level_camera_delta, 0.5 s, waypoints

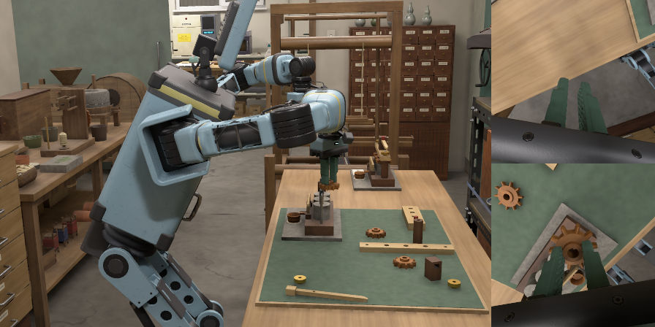R 224 475 1727, 0 100 0, -74 -1 -67, 23. L 191 408 2209, 0 100 0, -73 0 -68, 14. Base. Camera 671, -1 24 97, 100 3 0

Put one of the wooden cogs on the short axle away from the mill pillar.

R487512577500514499477 L500499500500500500500 B500500500
